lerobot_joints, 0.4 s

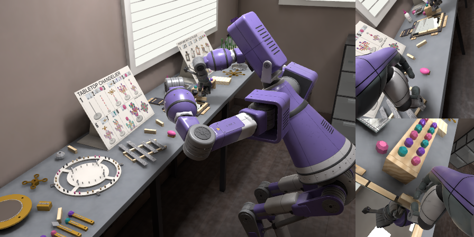R joints 143 37 -114 78 90 -94 125, 606 -262 41, -5 27 -96, 2 -96 -27, 2, tips 18 34 106, 19 57 108, 6 45 65, -10 42 58. L joints 122 76 -64 120 100 -72 1, 471 229 152, 0 0 -100, -70 71 0, 11, tips 17 -29 106, 18 -65 108, 7 -44 74, -10 -40 66. Torso joints 254. Base. Camera -290 1344 827, 50 -74 -45, -84 -54 -3
{"right_j1.pos": 143.1, "right_j2.pos": 37.1, "right_j3.pos": -114.5, "right_j4.pos": 77.8, "right_j5.pos": 89.9, "right_j6.pos": -93.5, "right_j7.pos": 125.1, "right_grip.pos": 2, "right_thumb_x.pos": 17.7, "right_thumb_y.pos": 34.0, "right_thumb_z.pos": 106.2, "right_index_x.pos": 19.0, "right_index_y.pos": 57.0, "right_index_z.pos": 108.3, "right_middle_x.pos": 6.4, "right_middle_y.pos": 44.7, "right_middle_z.pos": 64.6, "right_ring_x.pos": -9.8, "right_ring_y.pos": 42.4, "right_ring_z.pos": 57.6, "left_j1.pos": 122.3, "left_j2.pos": 75.6, "left_j3.pos": -63.9, "left_j4.pos": 120.1, "left_j5.pos": 99.9, "left_j6.pos": -72.3, "left_j7.pos": 0.8, "left_grip.pos": 11, "left_thumb_x.pos": 17.4, "left_thumb_y.pos": -28.5, "left_thumb_z.pos": 106.4, "left_index_x.pos": 17.7, "left_index_y.pos": -64.7, "left_index_z.pos": 107.9, "left_middle_x.pos": 6.7, "left_middle_y.pos": -43.8, "left_middle_z.pos": 74.0, "left_ring_x.pos": -9.8, "left_ring_y.pos": -40.3, "left_ring_z.pos": 65.7, "t1.pos": 254.2, "forward.pos": 0.0, "left.pos": 0.0, "turn_left.pos": 0.0}

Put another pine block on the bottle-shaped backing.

{"right_j1.pos": 141.5, "right_j2.pos": 37.7, "right_j3.pos": -114.5, "right_j4.pos": 77.5, "right_j5.pos": 90.6, "right_j6.pos": -91.0, "right_j7.pos": 124.8, "right_grip.pos": 0, "right_thumb_x.pos": 17.8, "right_thumb_y.pos": 37.6, "right_thumb_z.pos": 103.7, "right_index_x.pos": 19.6, "right_index_y.pos": 52.5, "right_index_z.pos": 105.9, "right_middle_x.pos": 6.4, "right_middle_y.pos": 44.8, "right_middle_z.pos": 64.6, "right_ring_x.pos": -9.8, "right_ring_y.pos": 42.0, "right_ring_z.pos": 57.9, "left_j1.pos": 122.0, "left_j2.pos": 75.7, "left_j3.pos": -64.0, "left_j4.pos": 120.1, "left_j5.pos": 99.7, "left_j6.pos": -72.0, "left_j7.pos": 0.6, "left_grip.pos": 12, "left_thumb_x.pos": 17.3, "left_thumb_y.pos": -28.6, "left_thumb_z.pos": 106.4, "left_index_x.pos": 17.7, "left_index_y.pos": -64.8, "left_index_z.pos": 107.9, "left_middle_x.pos": 6.7, "left_middle_y.pos": -43.8, "left_middle_z.pos": 73.6, "left_ring_x.pos": -9.8, "left_ring_y.pos": -40.4, "left_ring_z.pos": 65.8, "t1.pos": 256.2, "forward.pos": 0.1, "left.pos": -0.1, "turn_left.pos": 0.0}
